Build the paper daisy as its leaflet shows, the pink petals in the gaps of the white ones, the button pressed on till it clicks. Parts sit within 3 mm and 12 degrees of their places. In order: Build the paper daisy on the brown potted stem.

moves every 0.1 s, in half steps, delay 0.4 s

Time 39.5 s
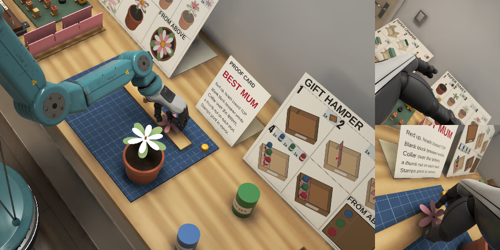C552 R527799479503600499593497464024t515521625i515576626m506543574e453735437 L405727567599506486486497401096t515512623i521394624m504394625e292738514

Rm500500499
hold
hold
R501478498
R498452495
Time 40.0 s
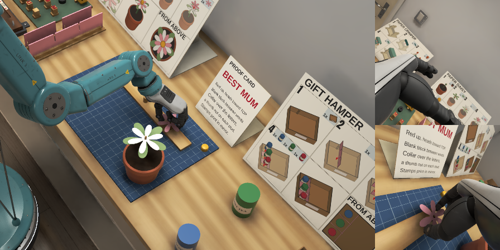C552 R527799478503600499593497464020t515522624i515571625m506543573e453735437 L405727567599506486486497401096t515512623i521394624m504394625e292738514

R491430484500510500500
R485416473500518500500
R482406465501524498500
R480404460500526500500
R473414448500526500500e499492470
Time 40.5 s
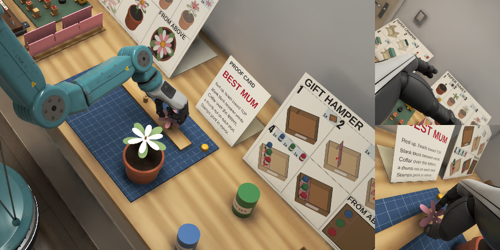C552 R527793478503600499593497463020t515522624i515571625m506543573e453735435 L405727567599506486486497401096t515512623i521394624m504394625e292738514

R470428436500524500500
R463450425497520501500
R459470419497516501500
R457486418500512500500
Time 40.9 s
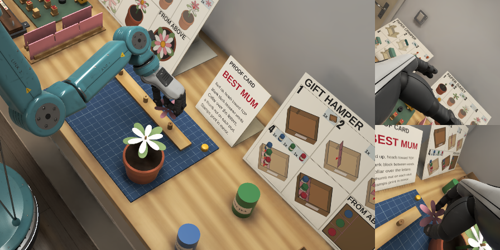C552 R523773470504600499585496448020t515522624i515571625m506543573e451734429 L405727567599506486486497401096t515512623i521394624m504394625e292738514

R462496422500510500500
R473508444499508502500
R483516467497506501500e477496478
R493514486
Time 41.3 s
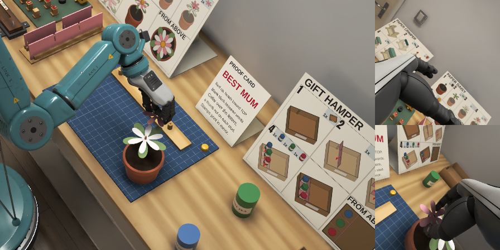C552 R515764454504600498578496437020t515522624i515571625m506543573e447733419 L405727567599506486486497401096t515512623i521394624m504394625e292738515

hold
hold
hold
R502504501
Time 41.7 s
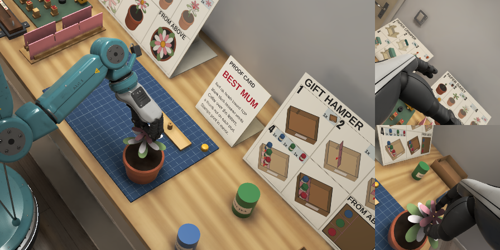C552 R510766444504600498574496433020t515522624i515571625m506543573e438732411 L405727567599506486486497401096t515512623i521394624m504394625e292738514

R502508501
R500508500
R500508500
R500508500
R500506500
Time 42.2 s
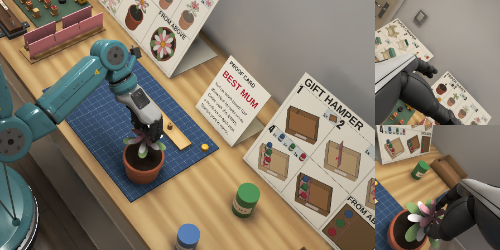C552 R510767444504600498574496433020t515522624i515571625m506543573e438732411 L405727567599506486486497401096t515512623i521394624m504394625e292738514

R500504500
R500504500
hold
hold
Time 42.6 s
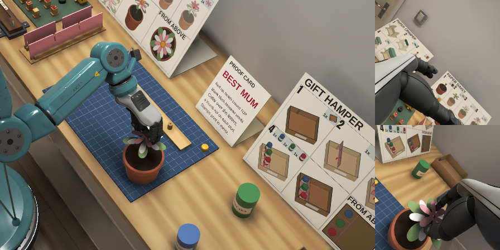C552 R510768444504600498574496433020t515522624i515571625m506543573e437732411 L405727567599506486486497401096t515512623i521394624m504394625e292738514

hold
Rt501500500i500499500
R500498500t500497500i500503500
Rt500493500i500507500m500500501
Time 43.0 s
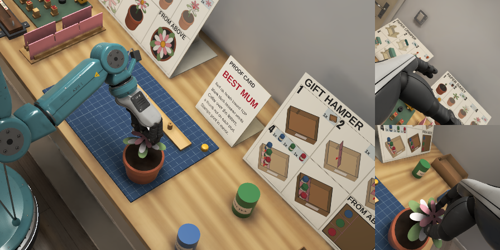C552 R510769444504600498574496433020t515522624i515571625m506543573e437732411 L405727567599506486486497401096t515512623i521394624m504394625e292738514

Rt500493500i500508500m500500502
hold
Rt500497500
hold
hold
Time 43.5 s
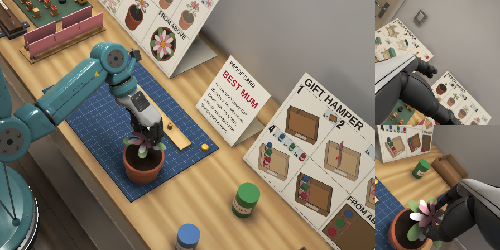C552 R510768444504600498574496433029t515516624i515577625m506543574e437732411 L405727567599506486486497401096t515512623i521394624m504394625e292738514

R506482502t500502500i500498500
R512466507503500497500i500499500m500500499
R523474513513504490500t500502500i500498500
R531492519519508484500
R540502525523512481500
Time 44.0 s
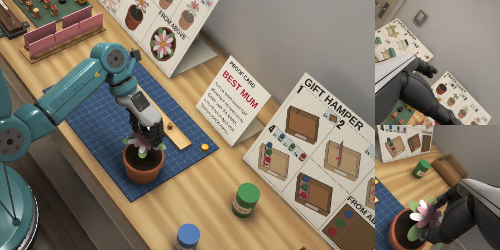C552 R510768444503600498574496433033t515514624i515580625m506543575e437732411 L405727567599506486486497401096t515512623i521394624m504394625e292738514

R547504527524512477500m500500501e500510522
R549510528524510477500
R547514527524510477500
R545520527522512477500
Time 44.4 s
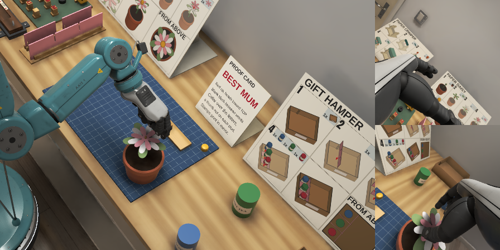C552 R517764448514599509570497429030t515516624i515578625m506543574e439734415 L405727567599506486486497401096t515512623i521394624m504394625e292738514

R545528529522514478500
R551546533512518486500
R556566538505524493500
R554578537499528497500e545504582
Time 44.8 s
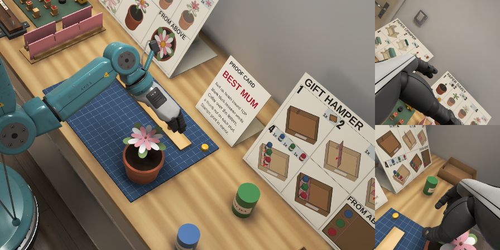C552 R528766455531592524564499423030t515516624i515578625m506543575e438736420 L405727567599506486486497401096t515512623i521394624m504394625e292738514

R547584534498526499500e545496581
R535582525498522499500e540490572
R525578519499516497500
R513562510
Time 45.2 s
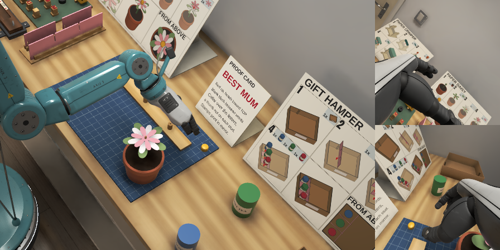C552 R538777461540588525553500415030t515516624i515578625m506543575e442738431 L405727567599506486486497401096t515512623i521394624m504394625e292738514

R505544504
R500524500
hold
hold
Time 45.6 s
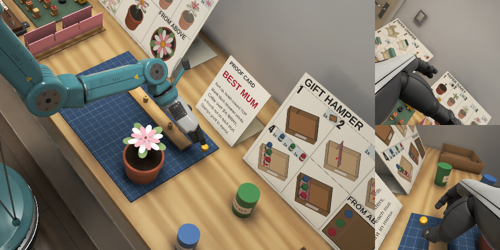C552 R546793466544588518540499409030t515516624i515578625m506543575e450737446 L405727567599506486486497401096t515512623i521394624m504394625e292738514

hold
hold
hold
R501500498
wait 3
R509510493
R520518488
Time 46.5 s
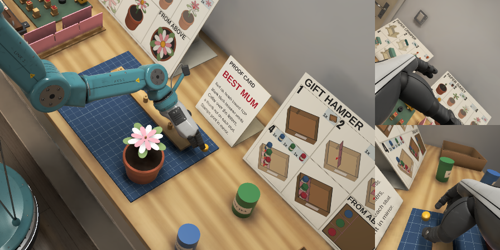C552 R546798466544588518540498408030t515516624i515578625m506543575e452736449 L405727567599506486486497401096t515512623i521394624m504394625e292738514

R523524490
R521526496
R518524499
R513518501
R506510502
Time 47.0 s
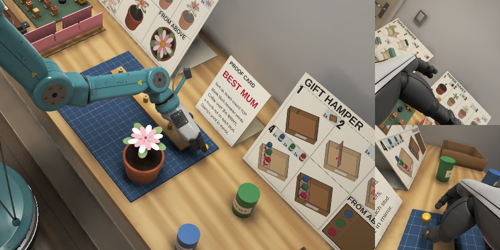C552 R549800464544588518540498408030t515516624i515578625m506543575e456734450 L405727567599506486486497401096t515512623i521394624m504394625e292738514

hold
hold
hold
Rt500505500i500494500
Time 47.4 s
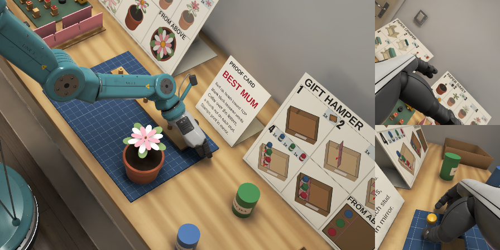C552 R552804464544588518540498408030t515516624i515578625m506543575e460731454 L405727567599506486486497401096t515512623i521394624m504394625e292738514

Rt500511500i500489500
Rt500511500i500488500
Rt500511500i500489500
Rt500509500i500494500
Rt499503500i500496500
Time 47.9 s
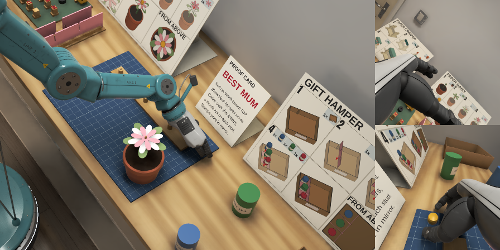C552 R552805464544588518540499408023t515520624i515572626m506543575e460731454 L405727567599506486486497401096t515512623i521394624m504394625e292738514

Rt499500500
Rm500500499
Rm500500498
hold
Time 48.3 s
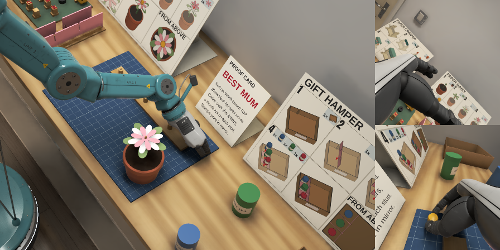C552 R552805464544588518540499408009t516529625i515563626m506543575e460731454 L405727567599506486486497401096t515512623i521394624m504394625e292738514

hold
R498480499
R494456498499502502500
R480434490500508500500t500501499i500499499
R465418484500516500500
R457408478500520500500
R453406477500522500500t501501500e465516475
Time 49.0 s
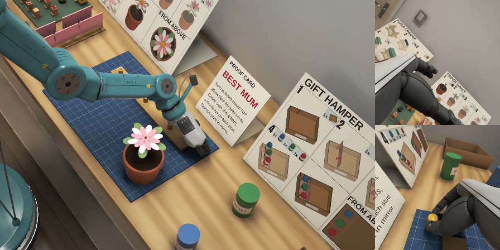C552 R552803464544588518540498408010t515528625i515562626m506543573e460731453 L405728567599506486486497401096t515512623i521394624m504394625e292738514

R451406476500522500500e473512481
R448410475500522500500e477510488
R440422472497522501500e471512491
R432436466497520501500e467512487
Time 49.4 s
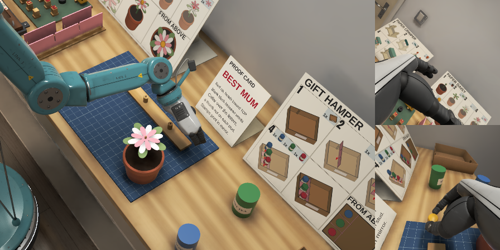C552 R544784461545588513530499404010t515528624i515562625m506543573e449737445 L405727567599506486486497401096t515512623i521394624m504394625e292738514

R424456463499518502500e456514480
R421474460500516500500e446512474
R419488459500514500500e439512474
R423496461498512499500e439508474
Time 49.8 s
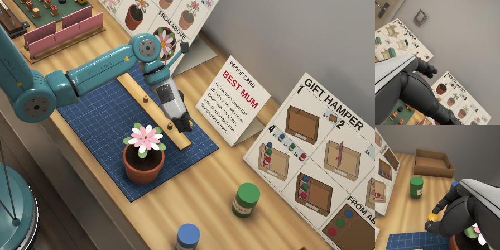C552 R534768456547588507516499401010t516528624i515562625m506543573e444739443 L405728567599506486486497401096t515512623i521394624m504394625e292738514

R445508471497510501500
R470518484
R488516493
hold
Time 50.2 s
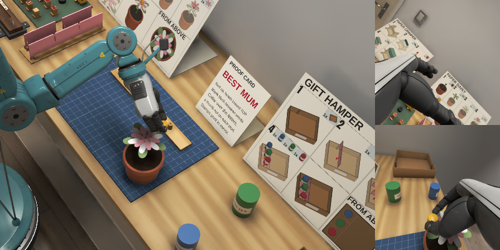C552 R516761446547588501505499400010t516528624i515562625m506543573e430742436 L405728567599506486486497401096t515512623i521394624m504394625e292738514

hold
hold
R502502501
hold
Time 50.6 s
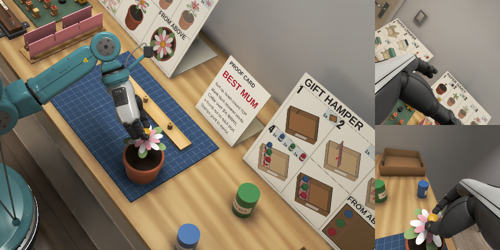C552 R510764443547588499501498400010t516528624i515562625m506543573e426743435 L405728567599506486486497401096t515512623i521394624m504394625e292738514

R502504501
R500506500
R500508500
R500510500
R500510500
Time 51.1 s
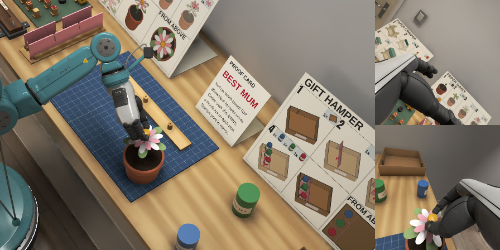C552 R510764443547588499501498400010t516528624i515562625m506543573e426743435 L405727567599506486486497401096t515512623i521394624m504394625e292738514

R500508500
hold
hold
hold
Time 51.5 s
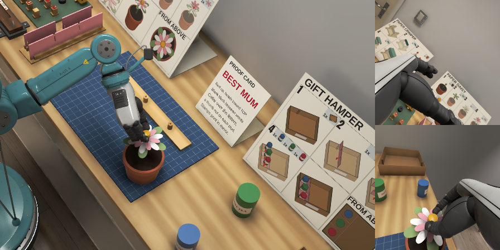C552 R510766443547588499501498400010t516528624i515562625m506543573e425743435 L405727567599506486486497401096t515512623i521394624m504394625e292738514

hold
R500498500t499500500
Rt500499500i500501500
Rt500498500i500502500
Rt501497500i500503500
Rt500496500i500506500
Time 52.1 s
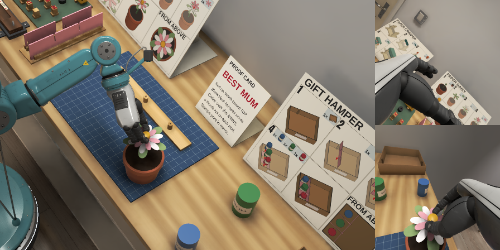C552 R510767443547588499501498400010t516528624i515562625m506543573e425743435 L405727567599506486486497401096t515512623i521394624m504394625e292738514

Ri500507500m500500501
hold
R499498502
R499486508
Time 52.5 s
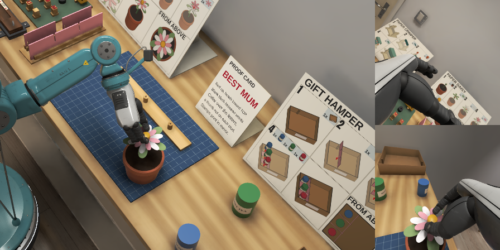C552 R510766443547588499501498400014t516525624i516564625m506543573e425743435 L405727567599506486486497401096t515512623i521394624m504394625e292738514

R500478517
R502484527i500501500
R500496532
R500506522
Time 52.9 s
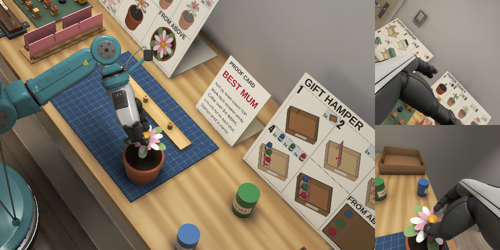C552 R510766444547588499501498400019t516523624i516570625m506543574e425743435 L405727567599506486486497401096t515512623i521394624m504394625e292738514

R501510509
R500512500
R500512500
R500514500i499500501
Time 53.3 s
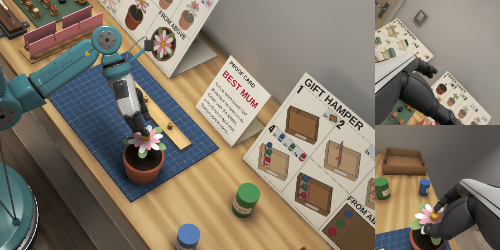C552 R510763449547588499501498400019t515523624i516571625m506543574e427743439 L405728567599506486486497401096t515512623i521394624m504394625e292738514

R500514500
hold
hold
hold
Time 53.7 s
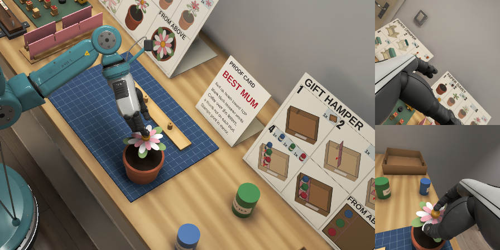C552 R510765449548588498501497400019t515523624i516571625m506543574e427743440 L404727567599506486486497401096t515512623i521394624m504394625e292738514

R499496502t500495500i498507500e505500493
R496474500t500489500i498514500
R486446499t500487500i499518499
R474426500t500490500i501509500
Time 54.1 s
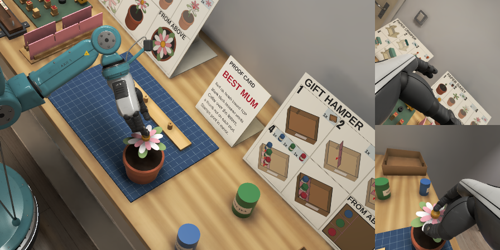C552 R510764449548588498501497400019t515523624i516570626m506543574e427743440 L404728567599506486486497401096t515512623i521394624m504394625e292738514

R469422503e496502533
R471430501i501499500e484504561
R478448500i500499500e484502561
R485464500e491500544
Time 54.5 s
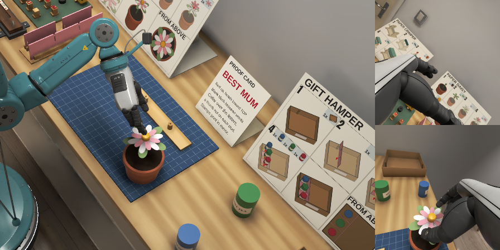C552 R507755449547588499501498400040t515510624i514587625m506543574e428743439 L405727567599506486486497401096t515512623i521394624m504394625e292738514

R492482499e495500524
Re499500508
hold
hold
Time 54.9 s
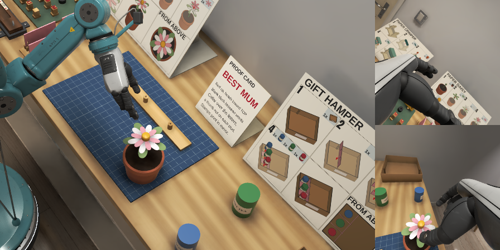C552 R502743450547588499501498400042t515508624i515586626m506543574e426744448 L405727567599506486486497401096t515512623i521394624m504394625e292738514

hold
hold
hold
hold
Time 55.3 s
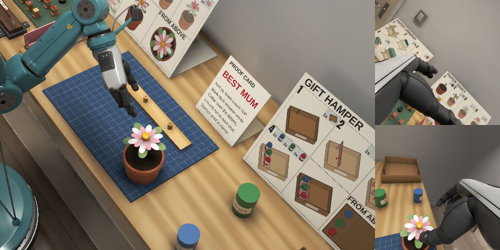C552 R502742449547588499501498400042t515508624i515586626m506543574e425744451 L405727567599506486486497401096t515512623i521394624m504394625e292738514

hold
hold
hold
hold
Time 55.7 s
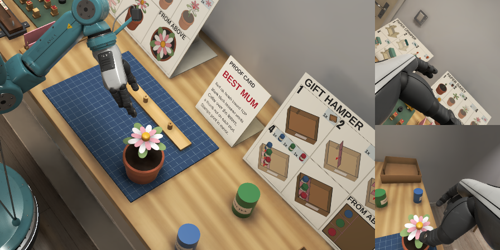C552 R502742449547588499501498400042t515508624i515586626m506543574e425744451 L405727567599506486486497401096t515512623i521394624m504394625e292738514

hold
hold
hold
hold
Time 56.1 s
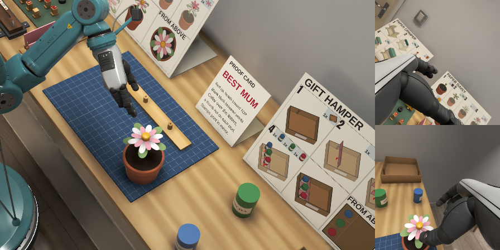C552 R502742449547588499501498400042t515508624i515586626m506543574e425744451 L405727567599506486486497401096t515512623i521394624m504394625e292738514

done
